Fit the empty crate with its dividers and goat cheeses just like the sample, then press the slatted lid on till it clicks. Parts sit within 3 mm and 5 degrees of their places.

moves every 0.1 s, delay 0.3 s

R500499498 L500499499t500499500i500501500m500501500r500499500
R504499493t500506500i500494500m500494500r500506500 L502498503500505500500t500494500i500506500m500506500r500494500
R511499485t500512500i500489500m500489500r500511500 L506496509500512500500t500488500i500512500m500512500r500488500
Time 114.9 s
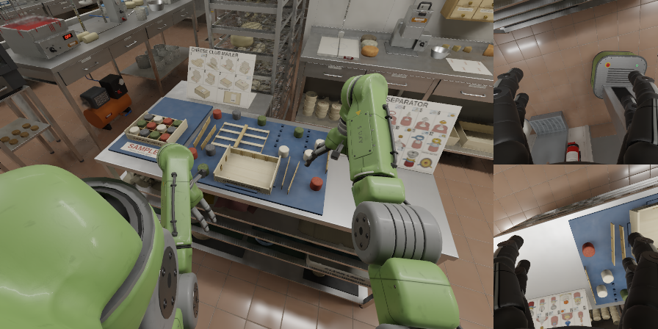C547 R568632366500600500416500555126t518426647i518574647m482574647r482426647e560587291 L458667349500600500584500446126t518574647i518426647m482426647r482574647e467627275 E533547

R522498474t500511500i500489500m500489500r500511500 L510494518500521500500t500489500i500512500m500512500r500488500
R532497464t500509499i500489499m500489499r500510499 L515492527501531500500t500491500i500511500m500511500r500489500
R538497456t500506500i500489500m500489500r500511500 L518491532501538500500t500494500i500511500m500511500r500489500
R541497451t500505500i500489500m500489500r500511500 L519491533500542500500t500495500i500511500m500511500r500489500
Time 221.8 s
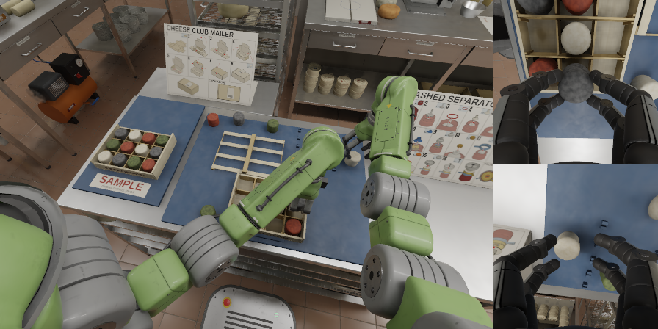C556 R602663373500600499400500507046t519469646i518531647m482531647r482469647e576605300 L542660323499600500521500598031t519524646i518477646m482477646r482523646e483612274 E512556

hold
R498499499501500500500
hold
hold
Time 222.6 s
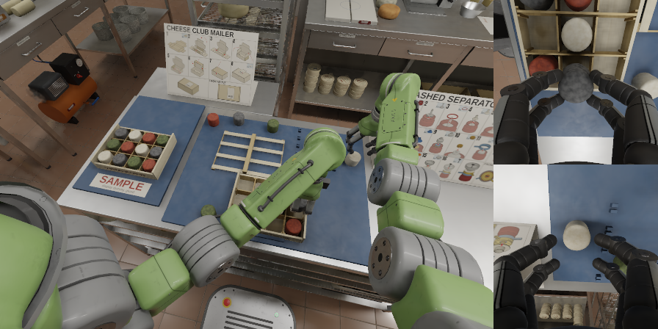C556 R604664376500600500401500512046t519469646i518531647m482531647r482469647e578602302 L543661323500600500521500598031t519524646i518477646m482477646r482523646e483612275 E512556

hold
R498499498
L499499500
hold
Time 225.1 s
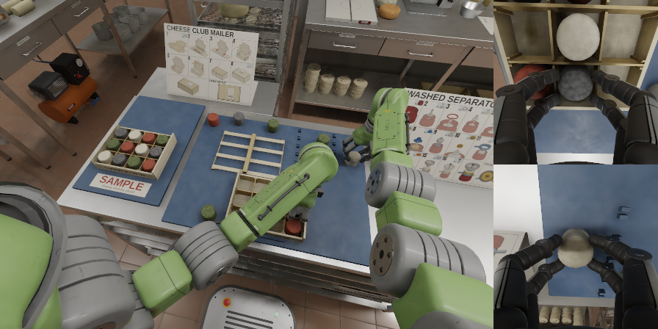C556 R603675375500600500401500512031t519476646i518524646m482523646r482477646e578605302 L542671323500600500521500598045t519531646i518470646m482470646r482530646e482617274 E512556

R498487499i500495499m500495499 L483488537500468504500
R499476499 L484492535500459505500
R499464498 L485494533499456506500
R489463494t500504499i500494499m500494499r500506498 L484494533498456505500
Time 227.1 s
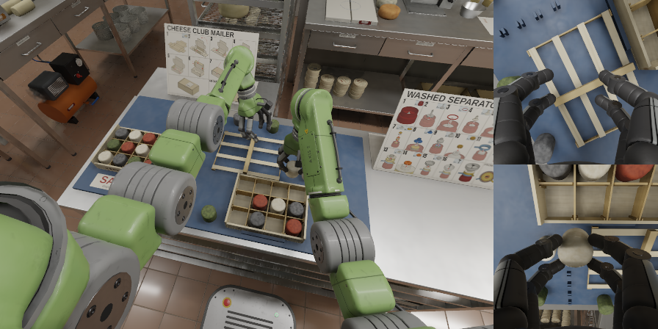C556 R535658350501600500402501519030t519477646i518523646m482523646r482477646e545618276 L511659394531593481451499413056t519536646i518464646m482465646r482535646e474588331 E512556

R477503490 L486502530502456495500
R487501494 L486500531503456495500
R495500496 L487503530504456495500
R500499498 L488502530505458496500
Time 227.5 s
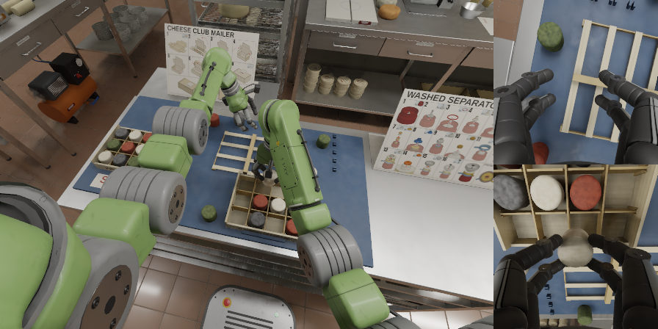C556 R519660344501600500402501520030t519477646i518523646m482523646r482477646e540620273 L505660409543590505514499401056t519536646i518464646m482465646r482535646e467595329 E512556

L490502528505461496500
R501499499500501500500 L492502523505467497500
L494502516504476499500
L498501508503485500500
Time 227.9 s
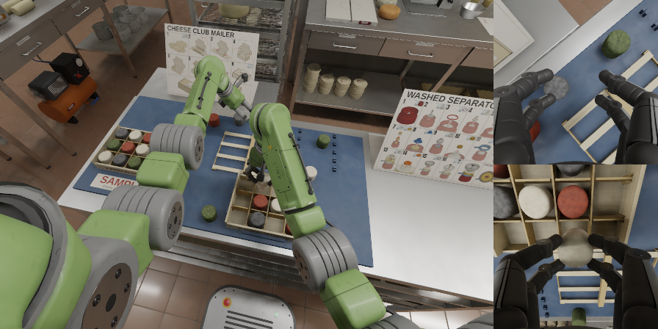C556 R516661344500600500402500520030t519477646i518523646m482523646r482477646e540620273 L498661424536586535570499429056t519536646i518464646m482465646r482535646e466602325 E512556

L501499502
hold
hold
hold
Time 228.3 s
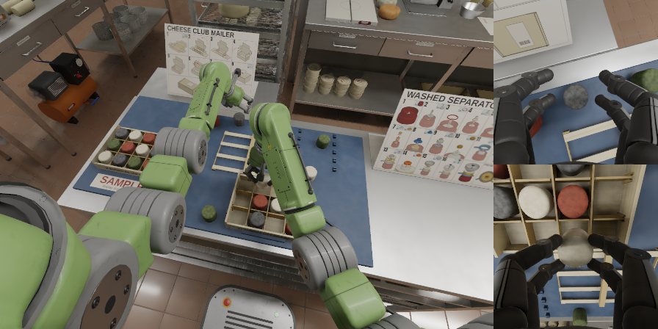C556 R516661344500600500402500521030t519477646i518523646m482523646r482477646e540620273 L495662431526584547588499453056t519536646i518464646m482465646r482535646e468602324 E512556

L500499498
R501499499
R503500499 L501499497
hold
hold
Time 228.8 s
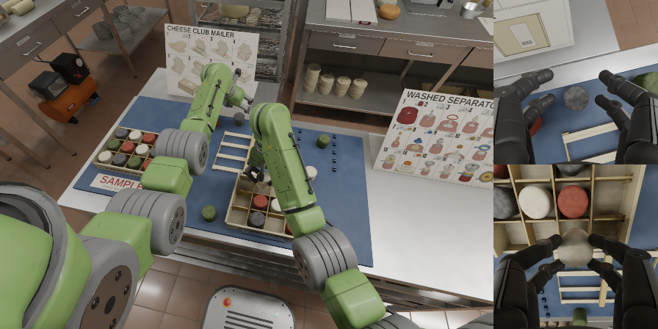C556 R516661344500600500402500521030t519477646i518523646m482523646r482477646e540620273 L495662431525584548589500454056t519536646i518464646m482465646r482535646e468603324 E512556

L501498498
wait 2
R501503499
R500508499
R500513499
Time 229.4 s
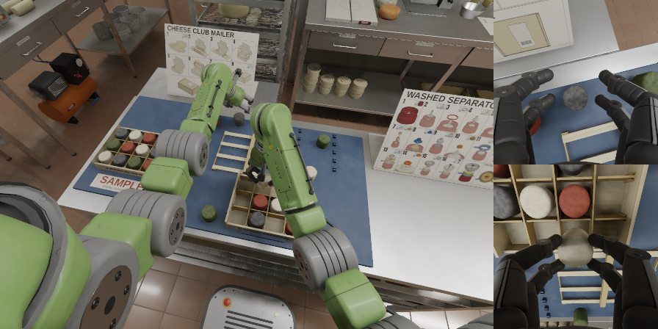C556 R517661344500600500402500521030t519477646i518523646m482523646r482477646e540621273 L496662431525584548589500454056t519536646i518464646m482465646r482535646e468603324 E512556

R500517499
R501519499
R501518499
R501514499
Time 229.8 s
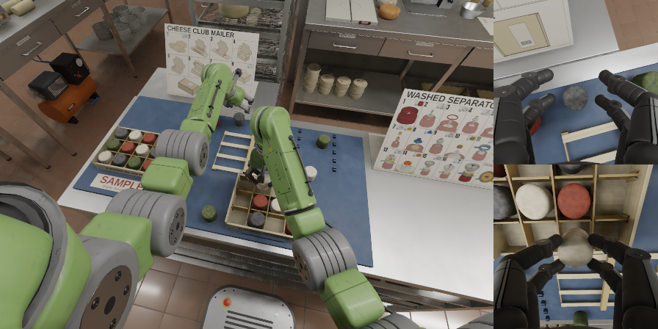C556 R517666344500600500402500521030t519477646i518523646m482523646r482477646e540624273 L496662431525584548589500454056t519536646i518464646m482465646r482535646e468603324 E512556

R500509499t500503500i500495499m500495499r500505499
R500504498t500501500i500498500m500498500r500502500
Rt500499500i500501500m500501500r500499500
Ri500501500m500501500
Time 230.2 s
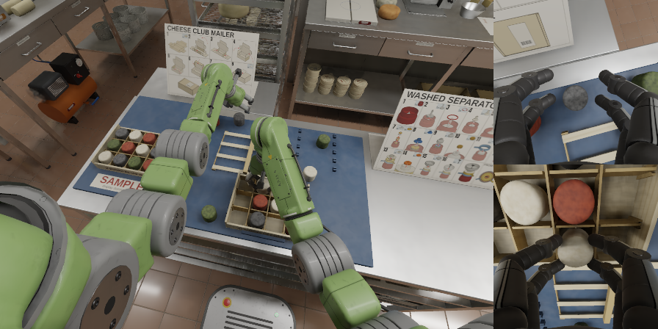C556 R517673344500600500402500521030t519477646i518523646m482523646r482477646e540627272 L496662431525584548589500454056t519536646i518464646m482465646r482535646e468603323 E512556

Rt500498500i500502500m500502500r500498500
Rt500498500i500502500m500502500r500498500
Rt500497500i500503500m500503500r500497500
Ri500503500m500504500r500497500
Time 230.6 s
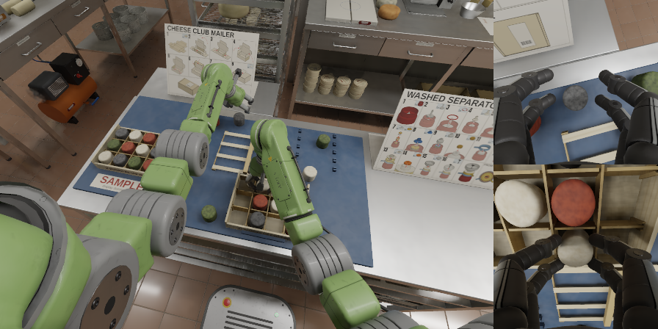C556 R517674344500600500402500521033t519475646i518525647m482524647r482475647e540627272 L496662431525584548589500454056t519536646i518464646m482465646r482535646e468603324 E512556

hold
Rt500499500
R501499499t500499500i500502500r500498500
R501491499t500493500i500507500m500506500r500493500
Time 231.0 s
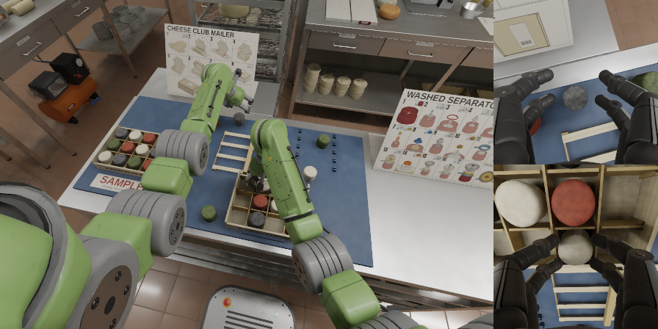C556 R517674344500600500402500521039t519472646i518528647m482528647r482472647e540627272 L496662431525584548589500454056t519536646i518464646m482465646r482535646e468603324 E512556

R502482500500499500500t500493500i500507500m500507500r500493500
R511477508498494500500i500506500
R524477519496486501500r500497500
R533481527494475500500t500499500
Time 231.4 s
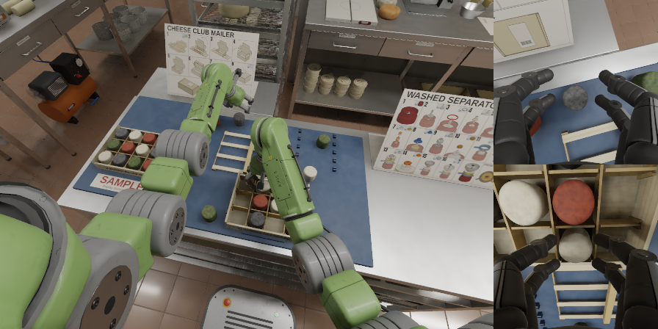C556 R517670344500600500402500521050t519467646i518533647m482533647r482467647e540626272 L496662431525584548589500454056t519536646i518464646m482465646r482535646e468603324 E512556

R537487530492465499500
R537491531491460498500
R537493531491459497500
R537495530491459495500
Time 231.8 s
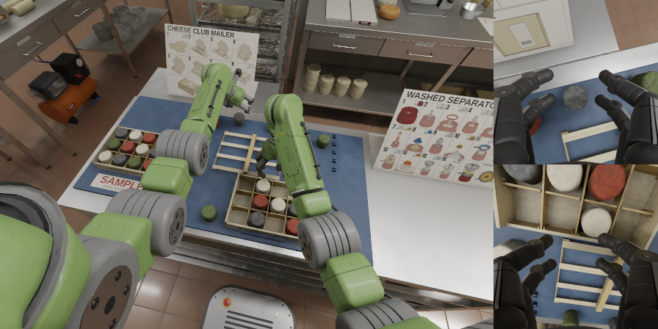C556 R529662355502600491401500486055t519465646i518536647m482536647r482464647e543613285 L496662431525584549589500454056t519536646i518464646m482465646r482535646e468603324 E512556

R537496529492458494500
R536497529494458493500
R536498529496458492500
R537499529497458491500
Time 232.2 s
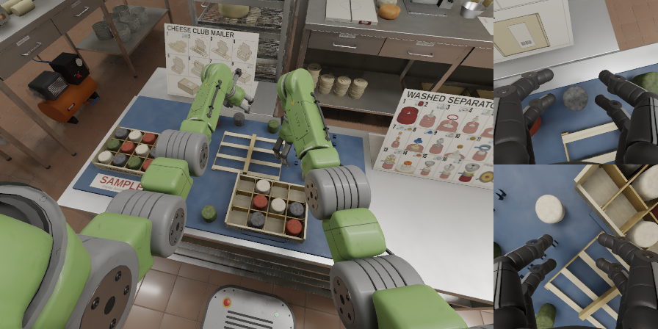C556 R546660368516597482427499431055t519464646i518536647m482536647r482464647e545597302 L496662430525584549589500454056t519536646i518464646m482465646r482535646e468603323 E512556

R537500529498458490500
R536501529500458489500e505516500 Le500496503
R537503528502458489500
R535504525503461490500
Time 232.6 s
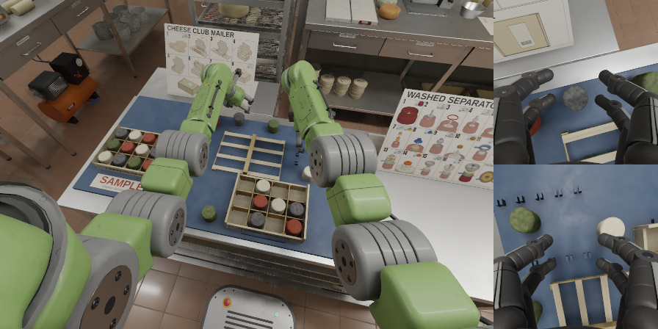C556 R562660381537593492481499402055t519464646i518536647m482536647r482464647e546589310 L496662430525584549589500454056t519536646i518464646m482465646r482535646e468603323 E512556

R532504523504464491500
R525504517504472493500
R517504512503480495500
R509502506502489497500
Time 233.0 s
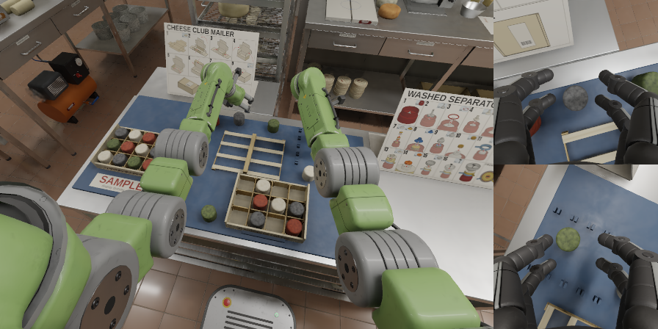C556 R578660394547587518537499407055t519464646i518536647m482536647r482464647e551599305 L495662430525584549589500454056t519536646i518464646m482465646r482535646e468602323 E512556

hold
R500500499501499500500
hold
L500499498
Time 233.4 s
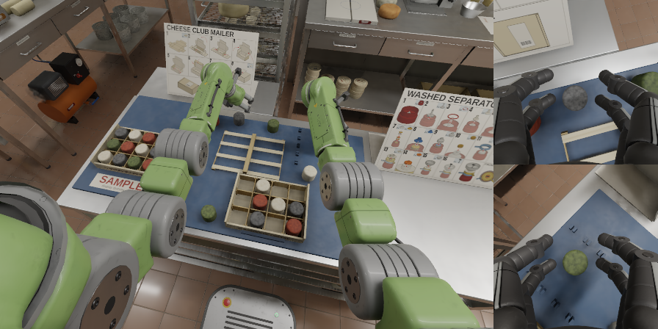C556 R582661398546584529554499416055t519464646i518536647m482536647r482464647e553603302 L495662430525584549589500454056t519536646i518464646m482465646r482535646e468602323 E512556

L501504498
L501511497
L500517497
L500520498
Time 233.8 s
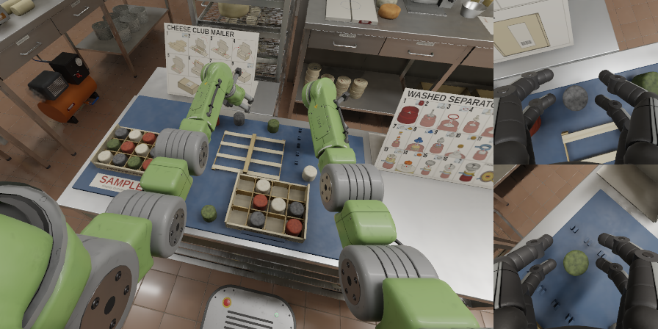C556 R582662398546584529554500416055t519464646i518536647m482536647r482464647e553604302 L496662431525584549589500454056t519536646i518464646m482465646r482535646e468602323 E512556

L500518498
L500513497t500499500i500501500m500501500r500499500
L500506498t500495500i500505500m500505500r500495500
L500502497
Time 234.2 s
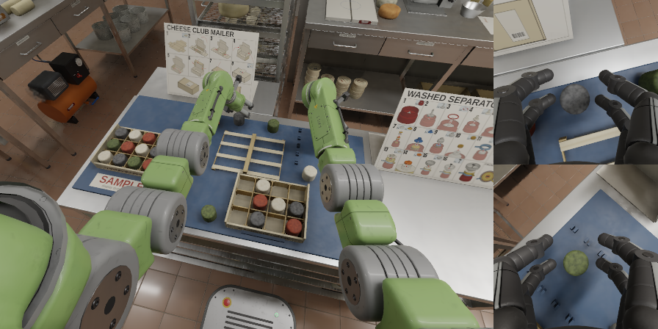C556 R582662398546584529554500416055t519464646i518536647m482536647r482464647e553604302 L496671430525584548589500454056t519536646i518464646m482465646r482535646e468604324 E512556

Lt500495500i500505500m500505500r500495500
Lt500495500i500505500m500505500r500495500
Lt500498500i500501500m500501500r500499500
R500499498 Lt500498499i500504499m500505499r500495499
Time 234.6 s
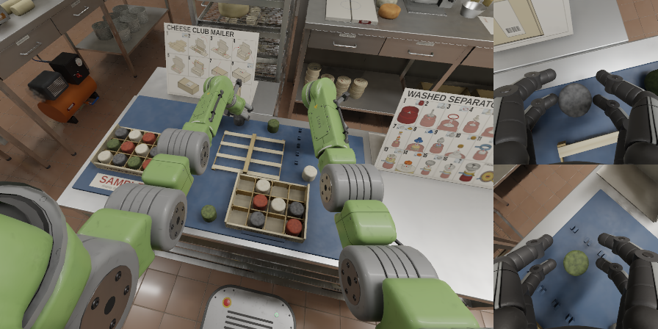C556 R582662398546584529554500416055t519464646i518536647m482536647r482464647e553604302 L496673430525584548589500454047t519531646i518469646m482469646r482531646e468604324 E512556

Lt500498499i500505499m500506499r500494499
Lt500496500i500507499m500508499r500492499
Lt500497500
hold
Lt500501501i500497501m500503500r500497500
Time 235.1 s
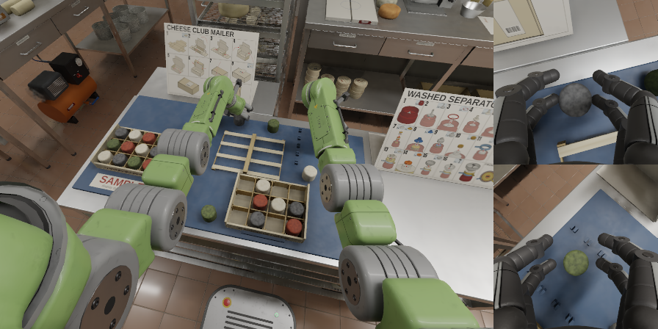C556 R582662398546584529554500416055t519464646i518536647m482536647r482464647e553604302 L496673430525584548589500454037t519527646i518474646m482470646r482530646e468604324 E512556

Lt500502501i500496501
L500490498m500504500r500496500
L500480497m500505500r500495500
L500467495m500506499r500494499e500499494
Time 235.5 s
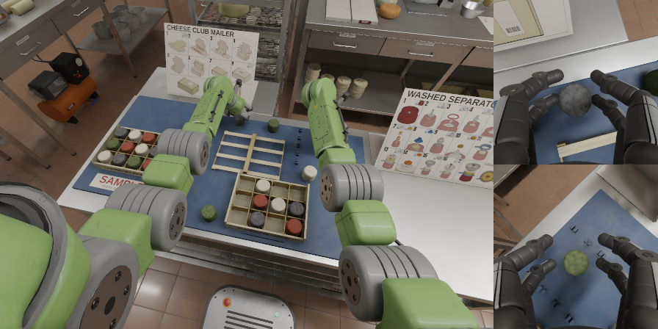C556 R582662398546584529554500416055t519464646i518536647m482536647r482464647e553604302 L496673430525584548589500454035t519526647i518475646m482470647r482530647e468604324 E512556

L501458490e500502493
L503463472500506500500m500507499r500493499
L505479451499515500500
L506491439499522500500m500508498r500492498
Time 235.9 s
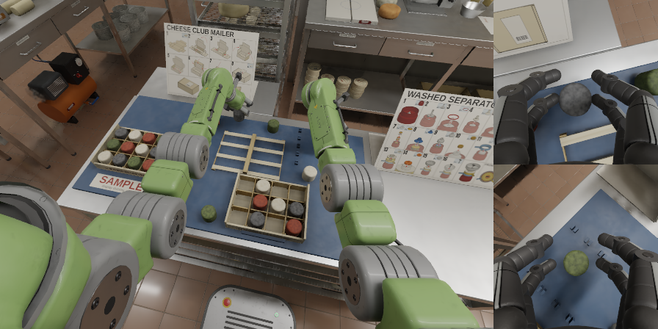C556 R582662398546584529554500416055t519464646i518536647m482536647r482464647e553604302 L496661429525584549589500454037t519527647i518474646m482470647r482530647e468606321 E512556

L506494438500526500500
L506498438499527500500m500509498r500491498
L506500438499528500500m500509498r500491498
L507502438499529500500
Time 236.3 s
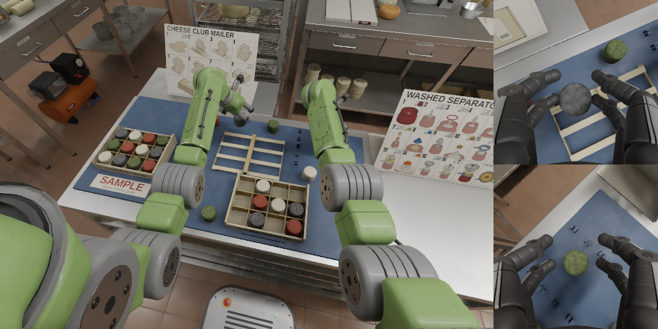C556 R582662398546584529554500416055t519464646i518536647m482536647r482464647e553604302 L498655406537584540573501431037t519527647i518474646m482471647r482529647e464617305 E512556

L507502438499529500500m500510497r500490497
L507503438499528500500
L507504438499528500500m500511497r500489497e497508476
L507505442498527500500
